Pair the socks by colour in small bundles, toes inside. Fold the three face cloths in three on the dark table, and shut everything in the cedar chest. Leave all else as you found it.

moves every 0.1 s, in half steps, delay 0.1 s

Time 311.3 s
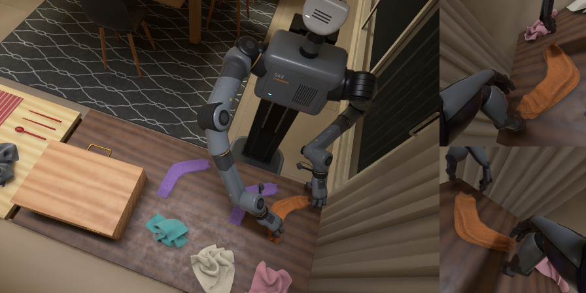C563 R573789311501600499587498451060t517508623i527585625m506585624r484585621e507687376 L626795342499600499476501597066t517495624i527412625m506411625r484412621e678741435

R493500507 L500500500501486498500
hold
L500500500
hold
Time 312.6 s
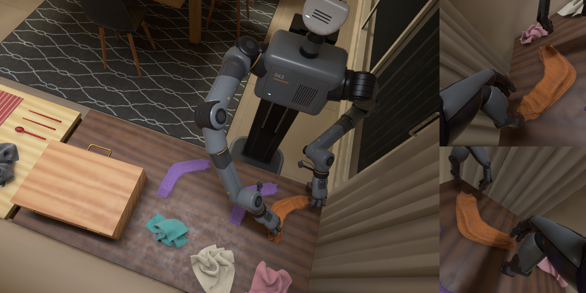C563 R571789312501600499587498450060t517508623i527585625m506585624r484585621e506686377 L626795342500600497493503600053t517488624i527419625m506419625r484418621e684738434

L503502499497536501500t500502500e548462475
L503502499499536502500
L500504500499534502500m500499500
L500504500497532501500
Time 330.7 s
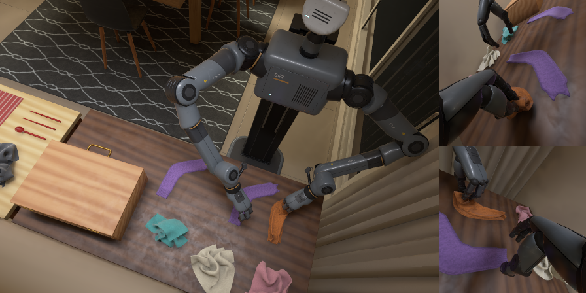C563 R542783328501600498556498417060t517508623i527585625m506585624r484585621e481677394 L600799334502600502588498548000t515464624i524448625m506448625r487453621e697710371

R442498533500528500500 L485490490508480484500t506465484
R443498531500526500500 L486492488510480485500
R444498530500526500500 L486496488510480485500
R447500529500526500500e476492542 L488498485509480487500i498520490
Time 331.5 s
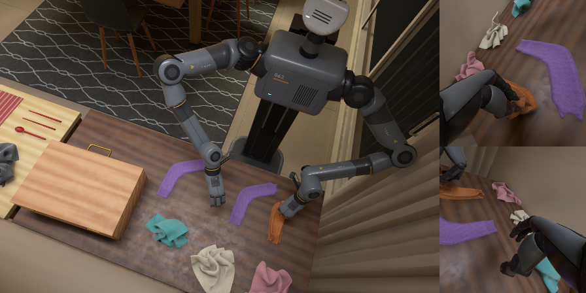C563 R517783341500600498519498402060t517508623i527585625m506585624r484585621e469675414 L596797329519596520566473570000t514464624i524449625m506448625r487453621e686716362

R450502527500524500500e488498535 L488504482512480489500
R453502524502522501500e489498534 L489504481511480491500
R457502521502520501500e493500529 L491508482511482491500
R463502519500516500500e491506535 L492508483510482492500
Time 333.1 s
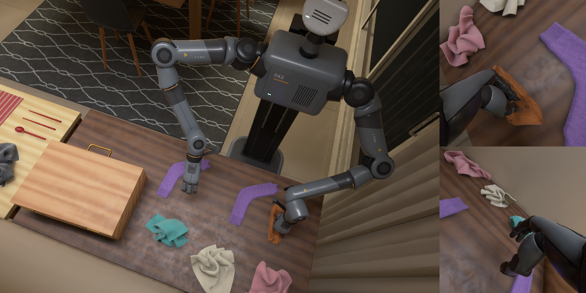C563 R493784352500600498481498402060t517508623i527585625m506585624r484585621e464675434 L590804319521584550532446578000t514464624i524450625m506448625r487453621e667723352

hold
R500500500
hold
hold
L500498500496498502500t507467485i499517492m500510495r500498500
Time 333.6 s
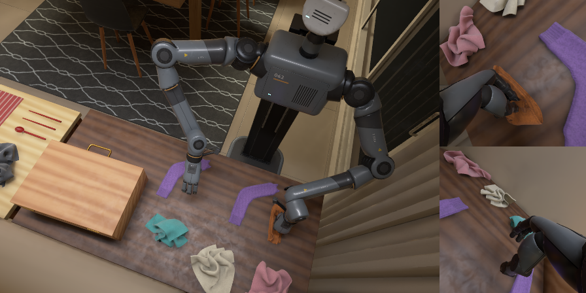C563 R493784352500600498481498402060t517508623i527585625m506585624r484585621e464676434 L591804319521584550532446578000t514464624i524450625m506448625r487453621e667723352

L500498500492498504500t505485494i500502498m500497498r499488502
L500498500491500503500t503511500i502479502m500483500r498478501
L500498500491500503500t503523500i503472500m500472501r497469501
L500498500492500504500t502528500m500477499r498479499
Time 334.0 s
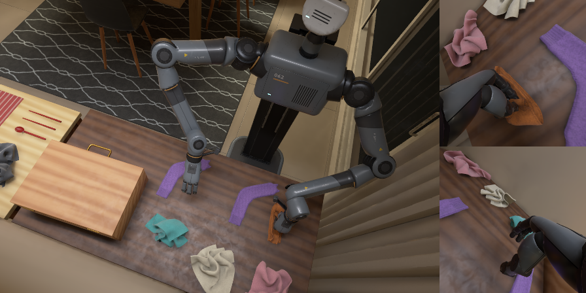C563 R493784352499600498481498402060t517508623i527585625m506585624r484585621e464676434 L590804319518587545533451581012t516466623i525438626m506437625r486436622e669723354

L500498500492500504500t500516500i501487499m500488499
L500496500489500505500i500496499
L500496500489500505500t499500500
L502492501491500503500t500499500
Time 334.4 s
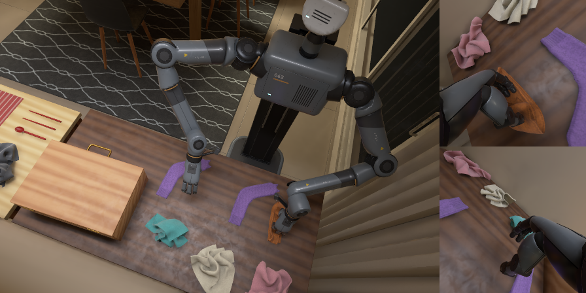C563 R493784352500600498481498402060t517508623i527585625m506585624r484585621e464676434 L590803318516590540534457584051t517488624i527420625m506420624r484420621e671724355

L500484500491500503500
L498474496487498505500
L499470494484498506500
L500476490483498508500e515490506
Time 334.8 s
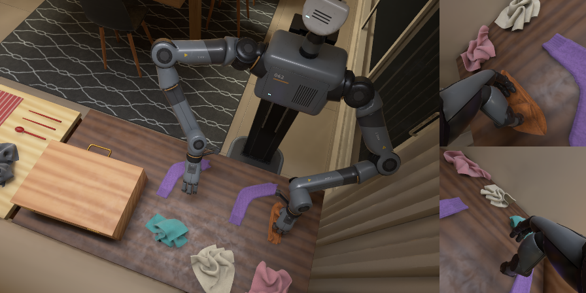C563 R493784352500600498481498402060t517508623i527585625m506585624r484585621e464676434 L590799317512594531535467588050t517487624i527420624m506420625r484420621e676723357

L496484485483496508500
L495490479483496508500
L492492473484496506500
R500500500 L492494466484494506500
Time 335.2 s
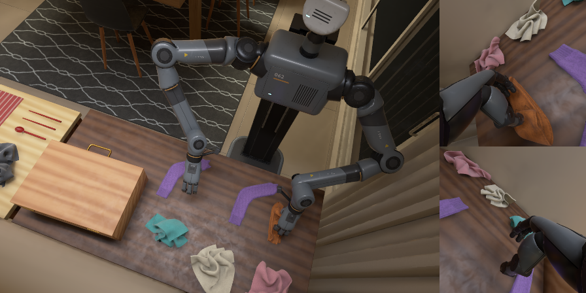C563 R493784352500600498481498402060t517508623i527585625m506585624r484585621e464675433 L589796313506598518534481592050t517487624i527420624m506420625r484420621e677722359

L488496461484494506500
L490496457488496504500
L491496460491496503500
L492498468492496504500
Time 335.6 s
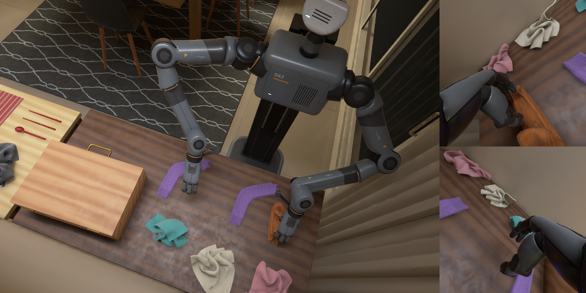C563 R493784352499600498481498402060t517508623i527585625m506585624r484585621e464675433 L587795305503600509531490595050t517487624i527420624m506420625r484420621e675724358

L496500478494498501500
L497500491497498501500
hold
hold
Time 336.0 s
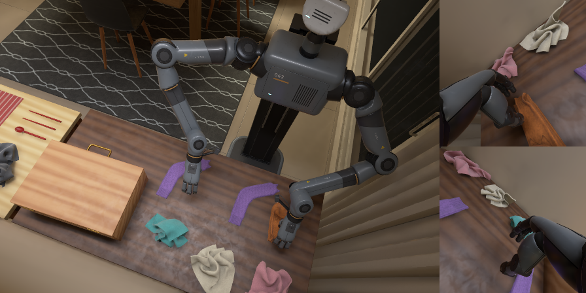C563 R493784352500600498481498402060t517508623i527585625m506585624r484585621e464675433 L586795300501600505529495596050t517487624i527420624m506420625r484420621e673725358

hold
L498504496t500495500i500505500m500505500r500505500
L496508492
L491514489t500495500i500505500m500505500r500505500
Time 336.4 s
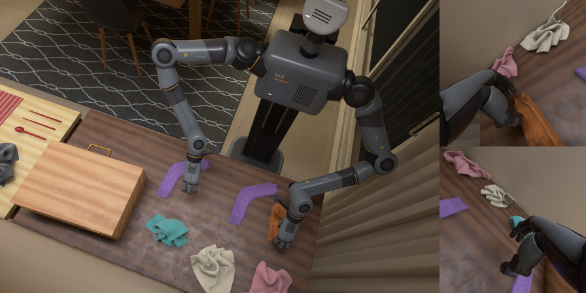C563 R493784352499600498481498402060t517508623i527585625m506585624r484585621e464675433 L585796299501600505529495596043t517483624i526424624m506423625r485424621e672726358

L489518488500498500500t500496500i500504500m500505500r500504500
L489522488t500498500i500501500m500501500
L491524489t501488498i500506499m500503499
L493526493t500498500i500501500m500501500e485508497
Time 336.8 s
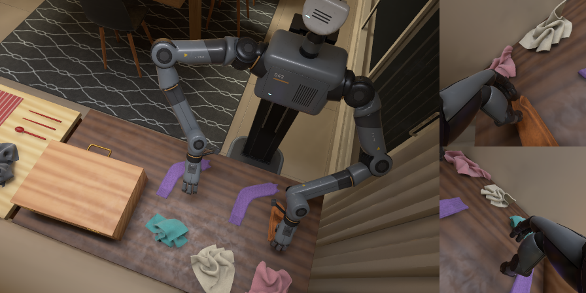C563 R493784352499600498481498402060t517508623i527585625m506585624r484585621e464675433 L583800297501600506528494596037t517480624i526427624m506427624r485427621e669727357

L498528496t501490498i500506499m500504499e488506499
L500528500t499504501i500498501m500500501e491508503
L501524503
L502518504
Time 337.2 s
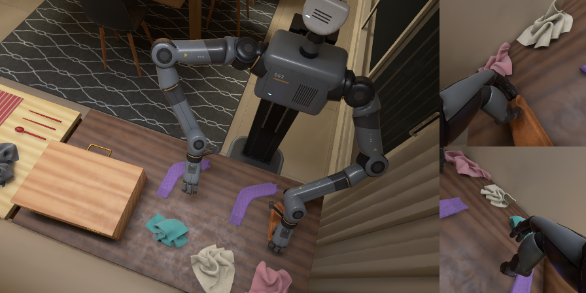C563 R493784352499600498481498402060t517508623i527585625m506585624r484585621e464675433 L583806296501600505528494596031t517476624i526429625m506428625r485428621e666729357

L501512503
L499506502t500501500
hold
L502500501500498500500
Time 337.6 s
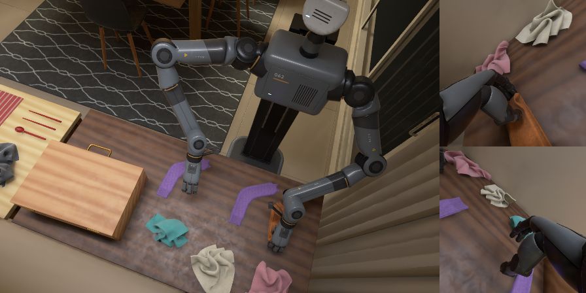C563 R493784352500600498481498402060t517508623i527585625m506585624r484585621e464675433 L583808297501600505528495596034t517478624i526428625m506428625r485428621e665730358

hold
L500500500
Lt500498500i500503500m500502500r500503500
L501500503t501493499i500504499m500502499r501507500
L502500504497500501500t501485497i499508498m500505498
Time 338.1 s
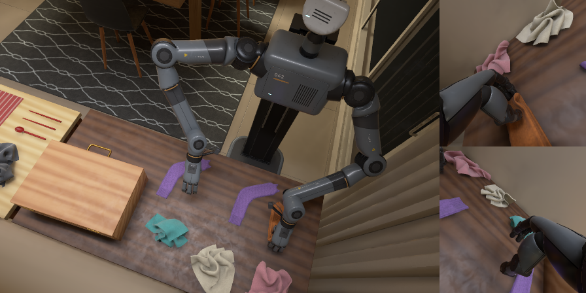C563 R493784352500600498481498402060t517508623i527585625m506585624r484585621e464675433 L583808297501600505527495596032t517477624i526429625m506429625r485429621e665730358

L502500504t502476493i499513497m500507498r500505500
L501500506497500501500t503473490i499515496m500509498
L501500506497500501500t503479491i499513496m500508498r500503500
L503500507496500502500i499511497m500507499r500504500
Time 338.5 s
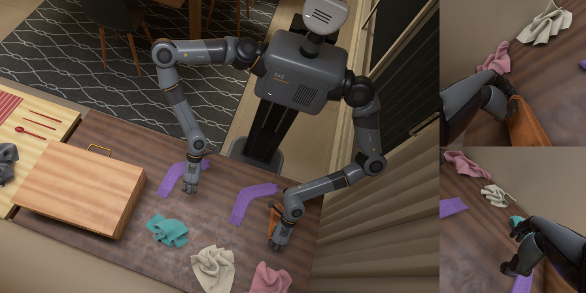C563 R493784352500600498481498402060t517508623i527585625m506585624r484585621e464675433 L583808298501600503527497596001t518456618i525440622m506437623r486435621e666731359

L503500507496500502500t502486494i499512496m500506499
L503500507496500502500t502485494i499513496m500506499r500504499
L501500506494500501500t502484493i499514495m500507498r500504499
L503500507494500501500t502483493i499515495
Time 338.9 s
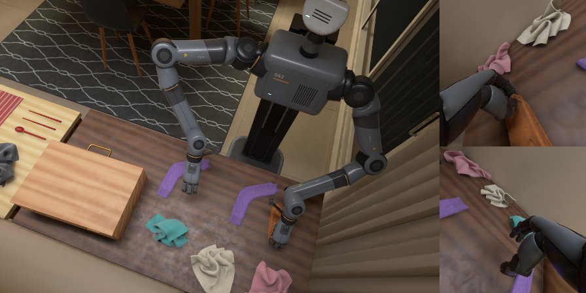C563 R493784352500600498481498402060t517508623i527585625m506585624r484585621e464675433 L583808299499600500528500596000t518455619i525439624m506439623r486440621e668732361

L502500508493500503500t502483492i499516494m500508497r500503500
L501500506492500502500t503482492i499517494
Lt503482491m500508497r500502500
Lm500508497
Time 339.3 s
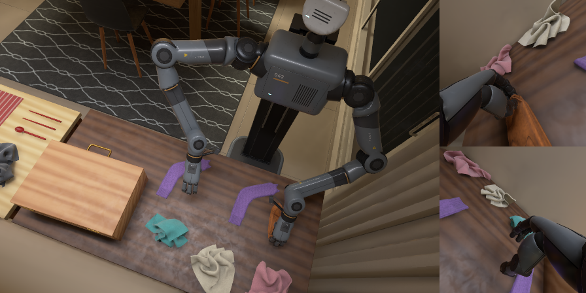C563 R493784352500600498481498402060t517508623i527585625m506585624r484585621e464675433 L584808300498600495528505596000t518455620i525439624m506441623r487444621e669733363

Lt503481491i499518493r500502500
Lm500508497
hold
Li498519493m500509497
Lt503480490r500501500
Lm500509496
Lt503479490i498519492m500509496r500501500
L502496501499500502500r500501500
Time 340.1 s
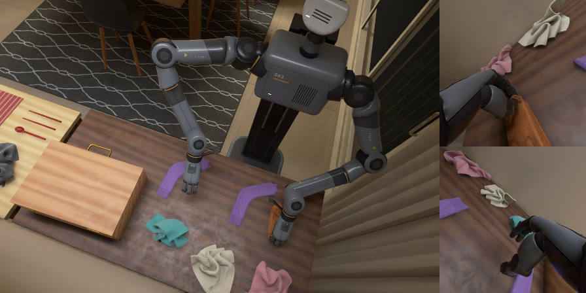C563 R493784352500600498481498402060t517508623i527585625m506585624r484585621e464675433 L584808300499600495528505596000t518455620i525440625m506442624r487446621e669733363

L502490501496500502500i498520492
L502482504494502501500m500510496
L502476508492502502500t503479489
L505476511491502503500t503478489r500501500
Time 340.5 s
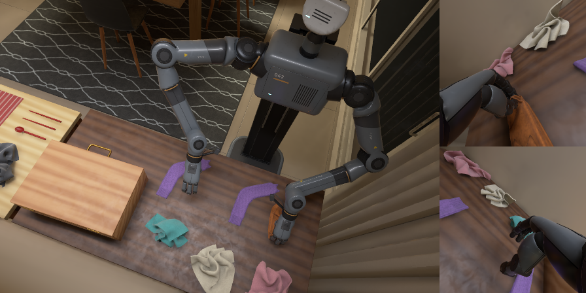C563 R493784352500600498481498402060t517508623i527585625m506585624r484585621e464675433 L584805301497600491528510595000t518455621i525440625m506442625r487447621e671732364

L505476513491502503500e523492506
L507474514491504503500
L508476517491504503500
L510480521488504504500
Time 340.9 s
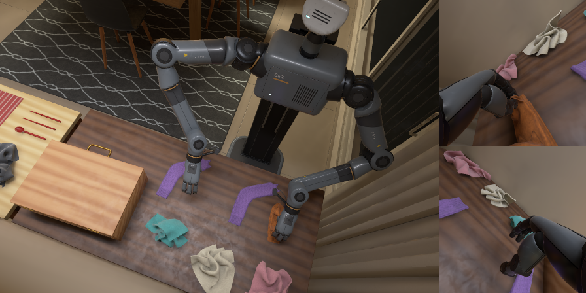C563 R493784352500600498481498402060t517508623i527585625m506585624r484585621e464676434 L585799304494598484530517594000t517455621i525440625m506442625r487448621e676731366

L509480523488506504500
L510484521491506503500
L509486518492506504500
L509492516493504503500
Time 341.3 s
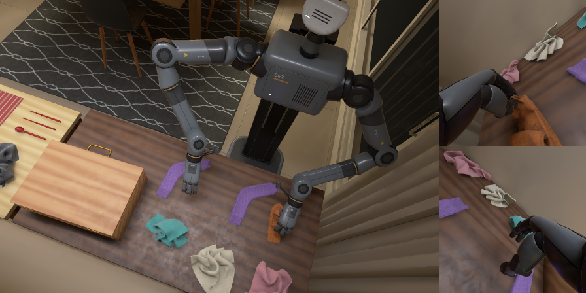C563 R493784352500600498481498402060t517508623i527585625m506585624r484585621e464676434 L587795308491597476534526591000t518455620i525440625m506442625r487448621e682730370

L505494511496502502500
L503498507
hold
L500500500
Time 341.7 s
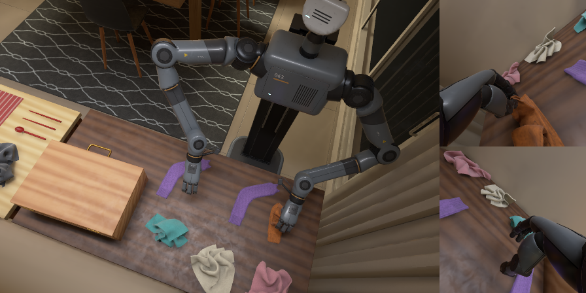C563 R493784352500600498481498402060t517508623i527585625m506585624r484585621e464676434 L588795310490596474534528590000t518455620i525440625m506442625r487448621e683730372

hold
hold
L502498504500502500500
L505498511
L510498517501504498500
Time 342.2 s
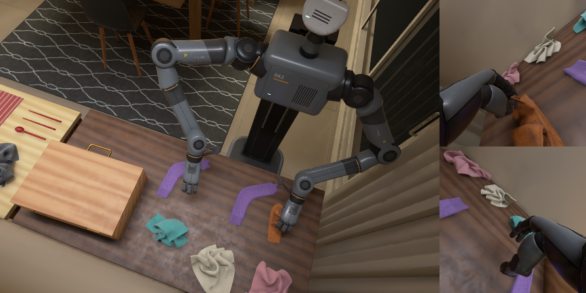C563 R493784352500600498481498402060t517508623i527585625m506585624r484585621e464676434 L588794311490596475535527590000t518455620i525440625m506442625r487448621e684729372

L513496521501506498500
L513496523503506499500
L514496526503506499500e519482503
L514500526504506498500e518480502
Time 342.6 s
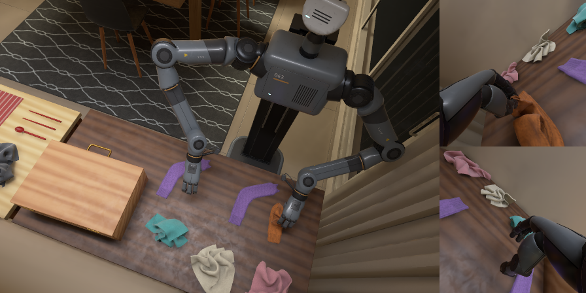C563 R493784352500600498481498402060t517508623i527585625m506585624r484585621e464676434 L591794316489597477539526588000t518455620i525440625m506442625r487448621e688726373

L515500524504506498500
L515504524504506498500
L515506524504506498500
L514510526506506499500
